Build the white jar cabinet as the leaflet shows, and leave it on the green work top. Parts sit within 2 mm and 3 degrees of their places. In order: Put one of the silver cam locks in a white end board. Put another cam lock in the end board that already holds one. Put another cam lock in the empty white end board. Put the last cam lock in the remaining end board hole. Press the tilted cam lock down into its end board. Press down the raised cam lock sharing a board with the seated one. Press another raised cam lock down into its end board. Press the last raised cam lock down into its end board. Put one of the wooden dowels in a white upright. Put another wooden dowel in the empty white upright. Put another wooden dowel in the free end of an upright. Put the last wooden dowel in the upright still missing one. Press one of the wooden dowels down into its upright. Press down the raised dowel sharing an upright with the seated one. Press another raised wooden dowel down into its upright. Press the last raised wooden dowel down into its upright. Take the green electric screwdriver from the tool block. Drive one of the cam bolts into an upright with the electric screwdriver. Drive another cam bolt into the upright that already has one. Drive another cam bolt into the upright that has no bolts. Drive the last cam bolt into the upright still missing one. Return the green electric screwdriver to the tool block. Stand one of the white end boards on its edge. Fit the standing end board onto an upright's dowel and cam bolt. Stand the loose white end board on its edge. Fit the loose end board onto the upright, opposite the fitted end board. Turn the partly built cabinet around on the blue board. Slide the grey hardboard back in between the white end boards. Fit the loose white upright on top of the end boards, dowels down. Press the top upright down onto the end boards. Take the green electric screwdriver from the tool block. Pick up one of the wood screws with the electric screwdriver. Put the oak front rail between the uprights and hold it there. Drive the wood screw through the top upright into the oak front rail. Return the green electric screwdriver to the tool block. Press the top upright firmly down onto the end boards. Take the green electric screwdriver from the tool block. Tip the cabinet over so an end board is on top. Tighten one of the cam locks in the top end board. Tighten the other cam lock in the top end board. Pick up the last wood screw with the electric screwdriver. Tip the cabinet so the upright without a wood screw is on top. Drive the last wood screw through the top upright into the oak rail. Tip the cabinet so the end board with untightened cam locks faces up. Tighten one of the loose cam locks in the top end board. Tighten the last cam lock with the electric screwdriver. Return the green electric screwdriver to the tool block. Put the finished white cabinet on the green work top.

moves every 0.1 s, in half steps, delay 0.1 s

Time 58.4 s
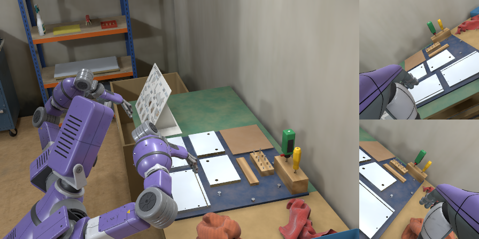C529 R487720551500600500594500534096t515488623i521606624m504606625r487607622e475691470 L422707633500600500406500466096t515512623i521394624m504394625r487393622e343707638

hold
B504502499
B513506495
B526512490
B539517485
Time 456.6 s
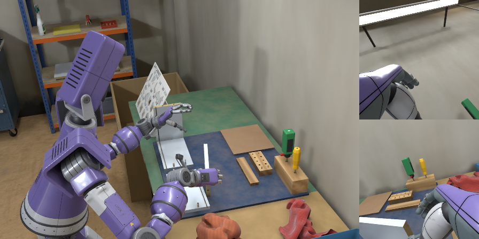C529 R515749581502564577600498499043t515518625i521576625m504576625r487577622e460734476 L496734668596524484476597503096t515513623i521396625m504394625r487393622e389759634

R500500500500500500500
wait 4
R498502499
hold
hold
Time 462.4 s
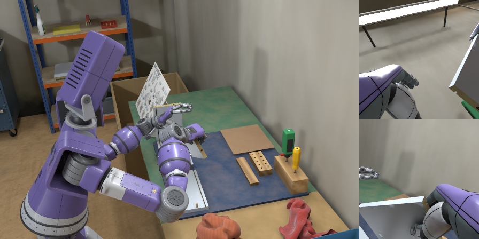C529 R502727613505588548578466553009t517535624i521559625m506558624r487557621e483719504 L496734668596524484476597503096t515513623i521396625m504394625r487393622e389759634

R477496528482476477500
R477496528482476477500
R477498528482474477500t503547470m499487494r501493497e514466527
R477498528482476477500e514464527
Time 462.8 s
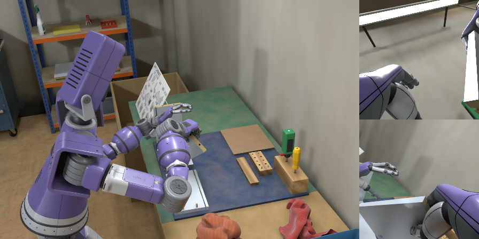C529 R498727619513592537561463570009t517535624i521560625m506558624r487557621e486713510 L496734668596524484476597503096t515513623i521396625m504394625r487393622e389759634

R478498526482476477500
R475498526482476477500
R477496528482476477500
R477498528482476477500
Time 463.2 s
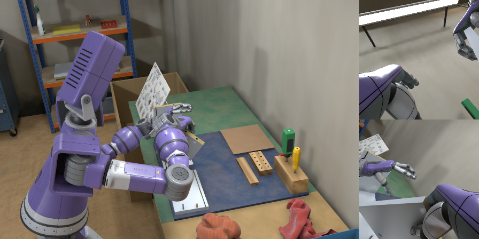C529 R493727624523593528541465584009t516535624i521560625m504558624r487557621e488707516 L496734668596524484476597503096t515513623i521396625m504394625r487393622e389759634

R475498526482476477500
R475498526482476477500
R474498528481476476500
R477500528481476476500
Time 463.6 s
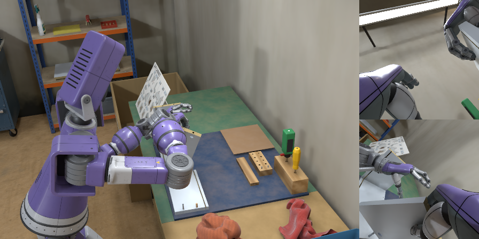C529 R489727630534592520520472594009t517535624i521560625m504558624r487557621e489700524 L496734668596524484476597503096t515513623i521396625m504394625r487393622e389759634

R477498528481476476500
R475498526481474479500
R477498525482476477500
R475500526482476477500
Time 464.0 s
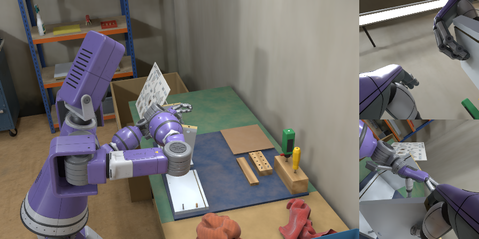C529 R485727635546587515498485599009t517535624i521560625m504558625r487557621e488694532 L496734668596524484476597503096t515513623i521396625m504394625r487393622e389759634

R475500526482476477500t502547471
R477500525482476477500e488464539
R479502522483478480500
R486512514489486488500
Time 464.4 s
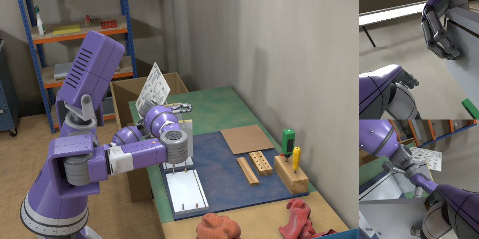C529 R480728640558580513480499598009t516535624i521560625m504558625r487557621e486687541 L496733668596524484476597504096t515513623i521396625m504394625r487393622e389759634

R491524508494492492500
R497518503
hold
hold
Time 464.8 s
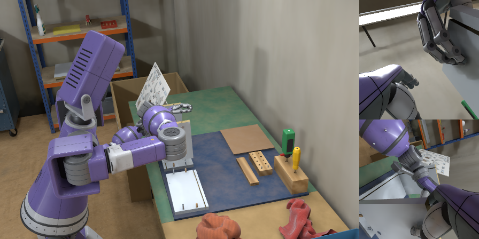C529 R479731642562578512475505597009t516535624i521560625m504558625r487557621e485686545 L496734668596524484476597503096t515513623i521396625m504394625r487393622e389759634

hold
hold
R503498500497498503500
R504498501493498505500
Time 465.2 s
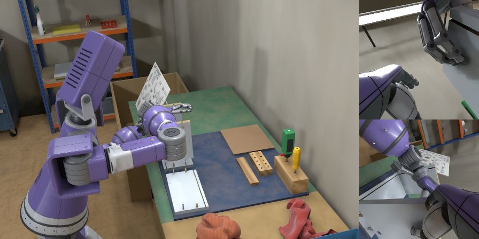C529 R479731642562578512475505597009t516535624i521560625m504558625r487557621e485686544 L496734668596524484476597503096t515513623i521396625m504394625r487393622e389759634

R503496500496498505500
hold
R500498500500500500500t501546471i498469483r501492496
hold
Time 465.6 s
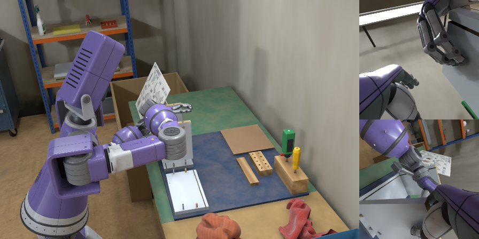C529 R479731642559580511473506596009t516535624i521560625m504558625r487557621e485686544 L496734668596524484476597503096t515513623i521396625m504394625r487393622e389759634

hold
R500504500
R500508500498500499500
R498510499
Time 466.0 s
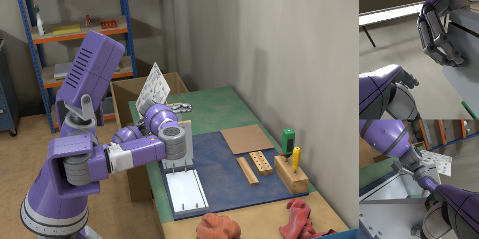C529 R480732642559580511473507596009t516535624i521559625m504558625r487557621e485686545 L496734668596524484476597503096t515513623i521396625m504394625r487393622e389759634

R498508499
R500510500
R500516500e500522500
R500522500e500532500
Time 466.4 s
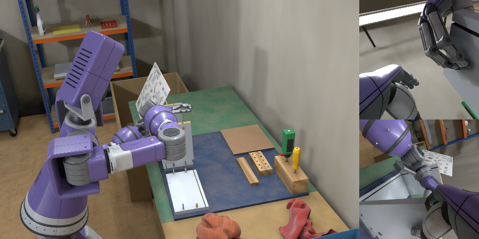C529 R479733642560579511473507596009t515535624i521559625m504558625r487557621e485687545 L495733668596524484476597504096t515513623i521396625m504394625r487393622e389758634

R503528500e498534499
Rt508548469i499471485m501486493r501494498e500526497
hold
R513526498
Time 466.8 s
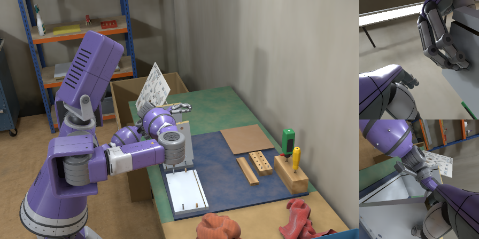C529 R478733643560579512473506596009t515535624i520559625m503558624r487557621e484691545 L495733668596524484476597504096t515513623i521396625m504394625r487393622e389759634

hold
R513524498
R510516498
R506506500
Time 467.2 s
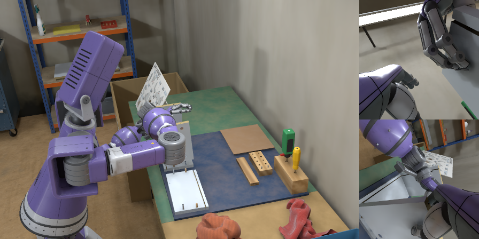C529 R478733642560579512473507596009t516535624i520560625m503558624r487557621e485691545 L495733668596524484476597504096t515513623i521396625m504394625r487393622e389759634

R502496501
R499490502
R497490500
hold
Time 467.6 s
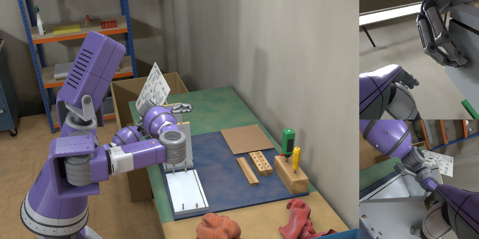C529 R478732642560580510473508596009t518536624i520560626m503558624r487556621e485690546 L496734668596524484476597503096t515513623i521396625m504394625r487393622e389759634

hold
hold
R503496500499496502500
R507496498497490500500
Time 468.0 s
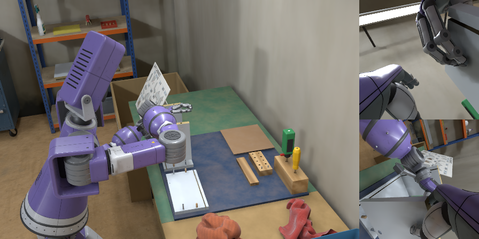C529 R478732642559580510473507596008t518536624i520560626m503558624r487556621e485690546 L496733668596524484476597504096t515513623i521396625m504394625r487393622e389759634

R510496498497488500500
R508496499497490500500
R506496500t504547470i499469484
hold
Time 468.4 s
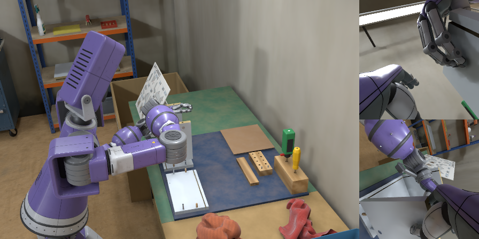C529 R480731642558580513466509594008t518536624i520560626m503558624r488556621e485689544 L496733668596524484476597504096t515513623i521396625m504394625r487393622e389759634

hold
hold
R498500499
R498500499498500499500
R498500499
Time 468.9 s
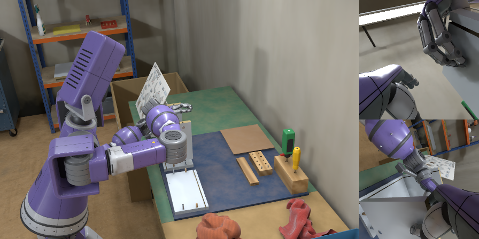C529 R480731642558580513466509594008t518536624i521560626m503558624r488556621e485689544 L496733668596524484476597503096t515513623i521396625m504394625r487393622e389759634

Rt503547470
hold
hold
R500502500
R500506500502500501500
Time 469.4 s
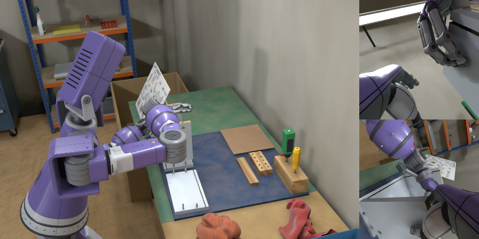C529 R480731642559580512466510594009t518536624i521560626m503558624r487556621e485689544 L496733668596524484476597503096t515513623i521396625m504394625r487393622e389759634

R500508500
R498508499
R498506499
R498506499
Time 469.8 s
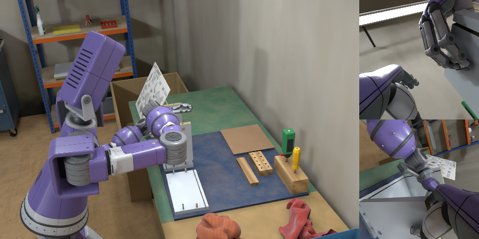C529 R479733642558580513466509594009t518536624i521560626m503558624r487556621e485690544 L496733668596524484476597503096t515513623i521396625m504394625r487393622e389759634

R500508500
R500508500
R500510500t502547470
R498512499
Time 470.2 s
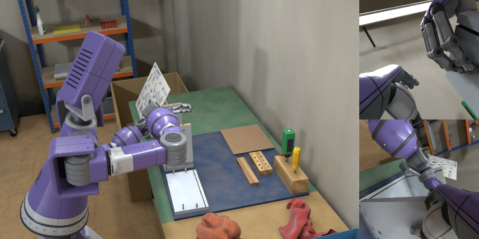C529 R480735642558580513466509594009t518536624i521560626m503558624r487556621e485691544 L496734668596524484476597503096t515513623i521396625m504394625r487393622e389759634

R498512499
hold
hold
R500506500
hold
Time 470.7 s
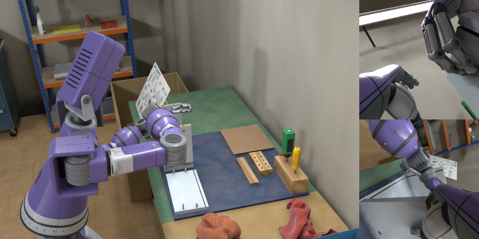C529 R480736642558580513466509594009t517536624i521560626m503558624r487556621e485692544 L496734668596524484476597504096t515513623i521396625m504394625r487393622e389759634

R500514500
R498522499
R498528499
R498530499e497508500
R500536500t507547469i499470484r501494498
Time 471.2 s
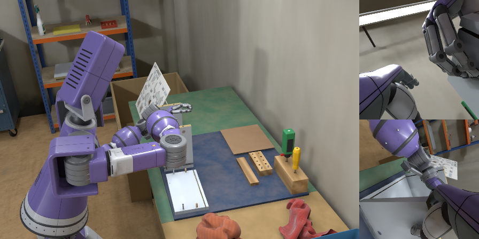C529 R480737642559580514466509594009t516536624i520560626m503558624r487556621e485693544 L496733668596524484476597504096t515513623i521396625m504394625r487393622e389759634

R498540499
R498544499
R498546499e497534500
R500546497e497534500
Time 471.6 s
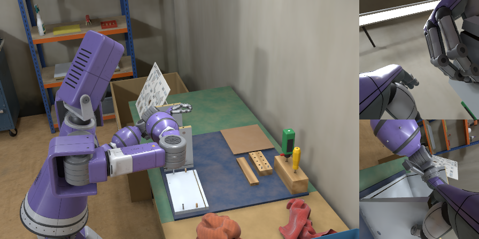C529 R480739642559579514466508594009t516535624i520560625m503558624r488556621e485694544 L495734667596524484476597504096t515513623i521396625m504394625r487393622e389758634

R500542497e497526500
hold
hold
hold
